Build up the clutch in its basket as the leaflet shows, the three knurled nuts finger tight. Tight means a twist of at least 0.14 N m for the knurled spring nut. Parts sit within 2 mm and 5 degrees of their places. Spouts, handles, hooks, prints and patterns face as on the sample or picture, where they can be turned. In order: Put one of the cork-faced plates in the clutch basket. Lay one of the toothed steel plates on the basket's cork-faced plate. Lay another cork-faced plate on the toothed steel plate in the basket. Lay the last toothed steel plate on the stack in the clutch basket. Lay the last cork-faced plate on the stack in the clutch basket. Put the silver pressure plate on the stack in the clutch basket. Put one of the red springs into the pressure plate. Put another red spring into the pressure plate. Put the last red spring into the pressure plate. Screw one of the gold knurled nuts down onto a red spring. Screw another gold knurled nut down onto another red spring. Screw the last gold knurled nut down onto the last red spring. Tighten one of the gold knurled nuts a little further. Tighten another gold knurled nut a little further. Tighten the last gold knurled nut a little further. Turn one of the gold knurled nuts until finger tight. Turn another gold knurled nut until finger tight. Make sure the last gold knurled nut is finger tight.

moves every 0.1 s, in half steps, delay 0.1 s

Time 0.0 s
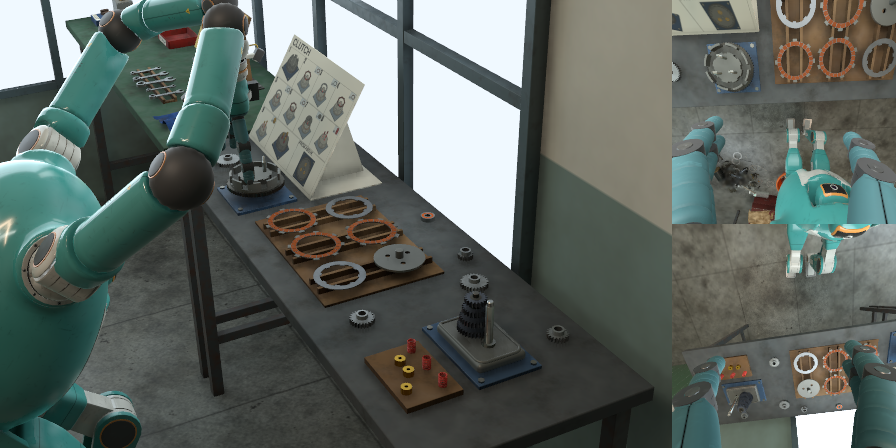C529 R451674637500600500467500594126t500425646i512574647m488574647e438652573 L437692731500600500534500406126t500575645i512426647m488426647e376657768

hold
B501499500
B503496500
B506491500
B509486500
B512482500
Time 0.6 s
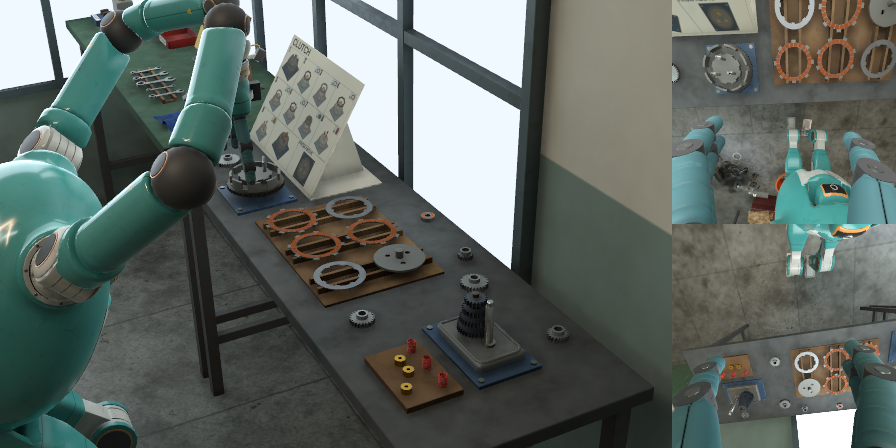C529 R453674637500600500467500594126t500425646i512574647m488574647e440652572 L438692731500600499534500406126t500575645i512426647m488426647e378657767

B515479499
B518475499
B520472500
B522469500
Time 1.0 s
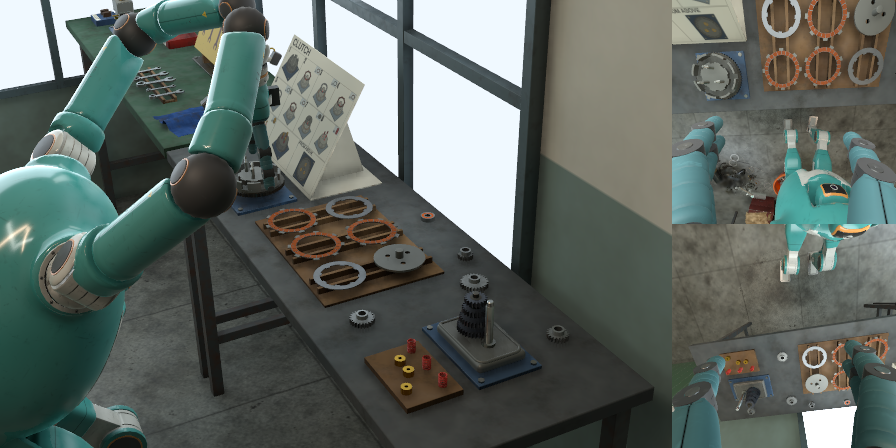C529 R462674630500600500467500594126t500425646i512574647m488574647e449652565 L447692724500600500534500406126t500575645i512426647m488426647e387657761

B523467499
B524465499
B525464500
B526463500
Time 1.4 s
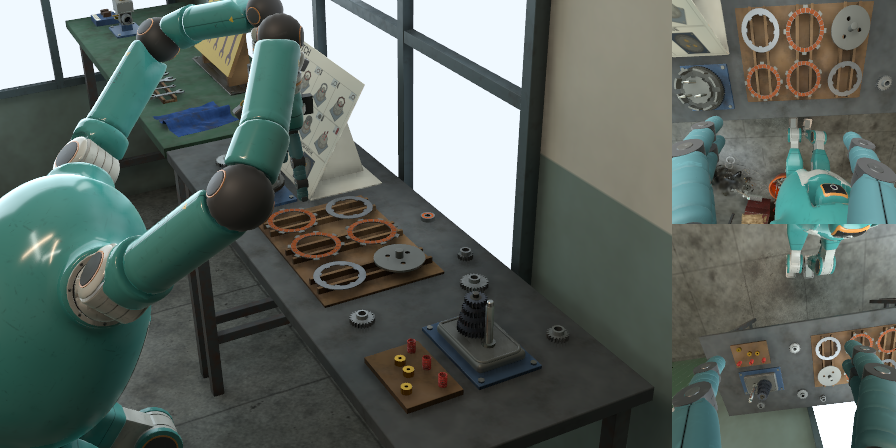C529 R479674618500600500467500594126t500425646i512574647m488574647e467652552 L464692712500600500534500406126t500575645i512426647m488426647e406657747

B526463499
B526463499
B525464500
B525465500
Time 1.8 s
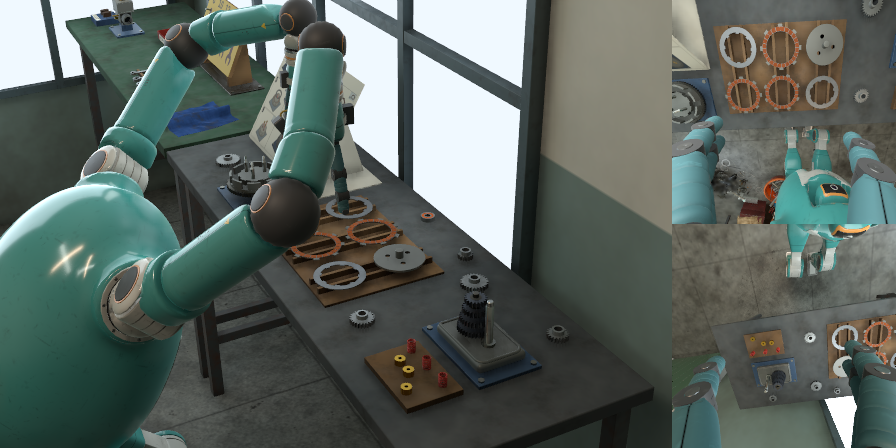C529 R493674607500600500467500595126t500425646i512574647m488574647e479652543 L479692702500600500534500406126t500575645i512426647m488426647e418657739

B524466499
B522468499
B520471500
B517475500
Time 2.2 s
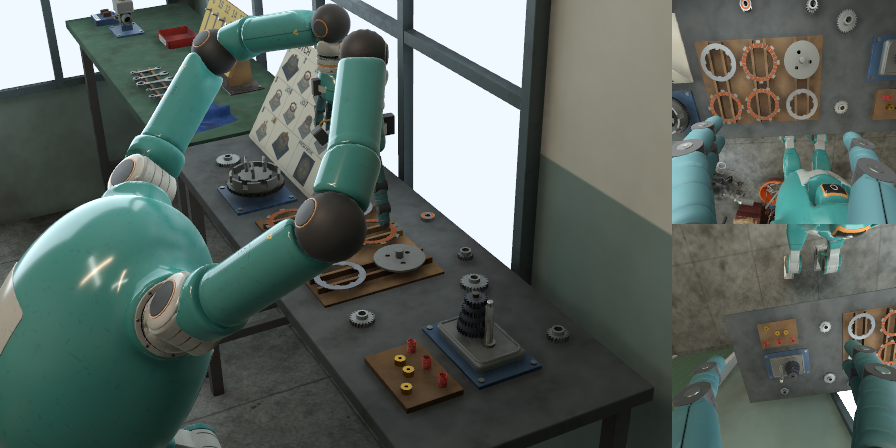C529 R510674595500600500467499595126t500425646i512574647m488574647e497652530 L495692689500600500533500406126t500575645i512426647m488426647e436657726

B515478499
B513482499
B510486500
B507490500
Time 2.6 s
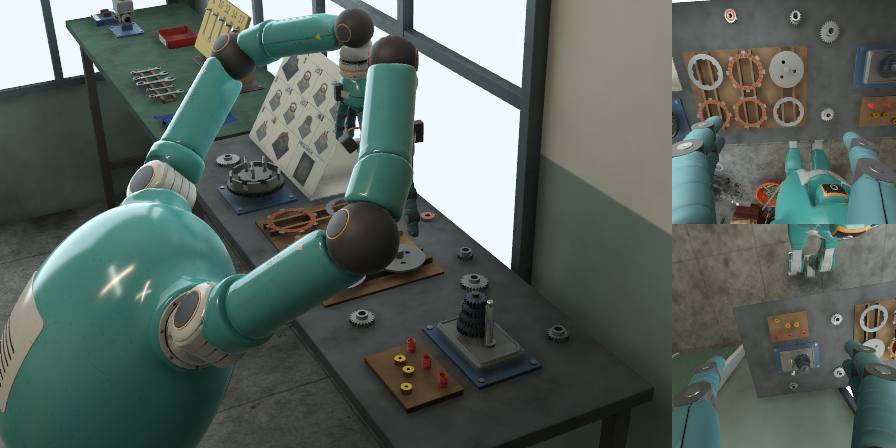C529 R518674589500600501468499595126t500425646i512574647m488574647e504652525 L504692683500600500533500406126t500575645i512426647m488426647e443657721

B504494500
hold
hold
hold
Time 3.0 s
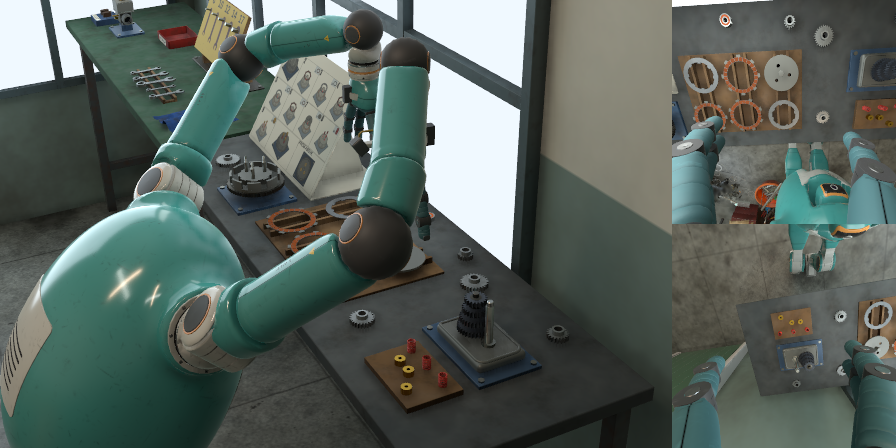C529 R521674587500600501468499595126t500425646i512574647m488574647e507652523 L506692681500600500533500406126t500575645i512426647m488426647e446657719

hold
hold
L501508505t500498500i500502500m500502500
L501518514500498500500t500496501i500503501m500503501
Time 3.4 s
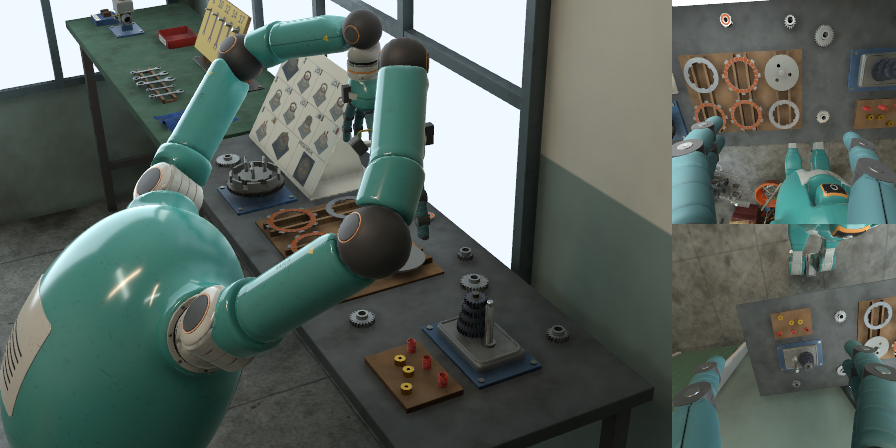C529 R520674587500600500468500595126t500425646i512574647m488574647e507652523 L506692682500600500533500406126t500575645i512426647m488426647e446657719

L501534526500492500500t500499500i500501500m500501500
L505548535500484500500
L506560545500474500500
L506568550500468500500
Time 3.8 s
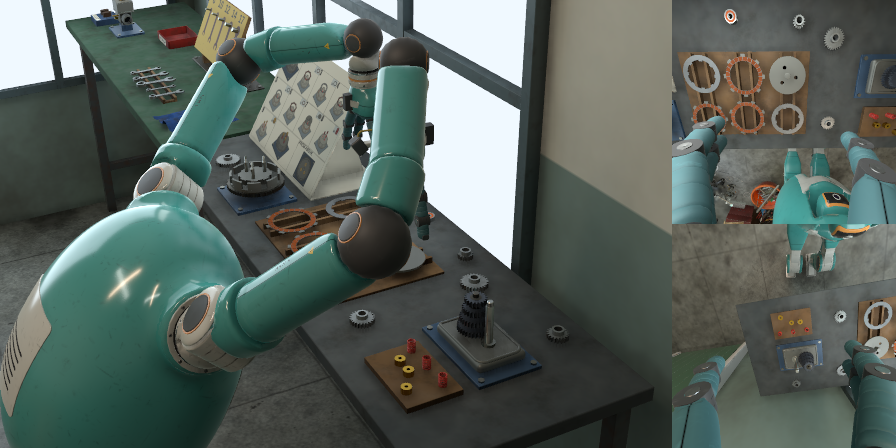C529 R520674587500600500468500595126t500425646i512574647m488574647e507652523 L507699687500600500539500408126t500573646i512428647m488428647e444661722

L504570553500464500500
L506570554500464500500e480524523
L506572554500464500500e482522519
L507572552501464498500
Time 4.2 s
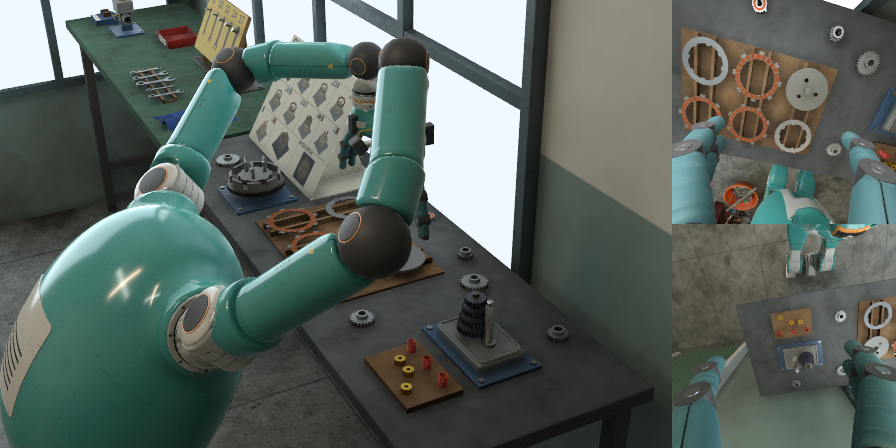C529 R520674587500600500468500595126t500425646i512574647m488574647e507652523 L508714698500600499562500421126t500573646i512428647m488428647e440667728

L507570552501464498500
L506570554500464500500
L506570554500464500500
L504568553500468500500
